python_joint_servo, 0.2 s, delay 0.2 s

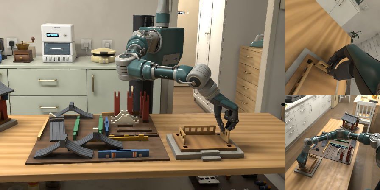R joints 69 54 -67 70 100 -59 -47, 653 -294 79, 10 -2 -100, 62 79 4, 1, tips 15 39 124, 24 55 125, 7 56 125, -10 43 56, -22 42 51. Torso joints 637. Base. Camera 1224 -1281 480, -69 68 -25, 69 72 3
arm.servo_j([1.207, 0.944, -1.161, 1.217, 1.745, -1.029, -0.822])
arm.gripper.move(0.001)
arm.move_thumb(0.015, 0.039, 0.124)
arm.move_index(0.024, 0.055, 0.125)
arm.move_middle(0.007, 0.056, 0.125)
arm.move_ring(-0.010, 0.043, 0.056)
arm.move_little(-0.022, 0.042, 0.051)
torso.move(0.637)
base.move(0.000, 0.000, 0.000)

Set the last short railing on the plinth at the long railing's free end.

arm.servo_j([1.207, 0.943, -1.164, 1.221, 1.743, -1.036, -0.810])
arm.gripper.move(0.000)
arm.move_thumb(0.017, 0.052, 0.120)
arm.move_index(0.022, 0.049, 0.123)
arm.move_middle(0.006, 0.049, 0.122)
arm.move_ring(-0.010, 0.042, 0.056)
arm.move_little(-0.021, 0.042, 0.051)
